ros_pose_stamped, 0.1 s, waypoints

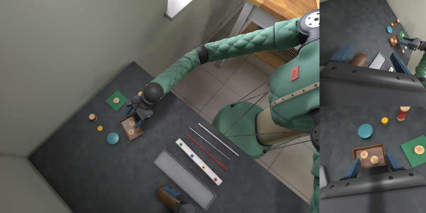R 877 196 68, 50 41 -77, 64 -77 0, 74. L 696 541 193, 67 -33 -66, -12 -93 35, 110. Camera 714 427 978, 3 -32 -95, -100 -9 -1
right_pose: {position: {x: 0.8772, y: 0.1961, z: 0.0679}, orientation: {x: -0.884, y: -0.318, z: -0.322, w: 0.116}}
right_gripper: {position: 0.0743}
left_pose: {position: {x: 0.6958, y: 0.5410, z: 0.1935}, orientation: {x: 0.912, y: 0.010, z: 0.367, w: 0.186}}
left_gripper: {position: 0.1100}

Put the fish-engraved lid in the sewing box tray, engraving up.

right_pose: {position: {x: 0.8429, y: 0.1682, z: 0.1287}, orientation: {x: -0.883, y: -0.318, z: -0.325, w: 0.117}}
right_gripper: {position: 0.1100}
left_pose: {position: {x: 0.6956, y: 0.5407, z: 0.1939}, orientation: {x: 0.911, y: 0.009, z: 0.367, w: 0.186}}
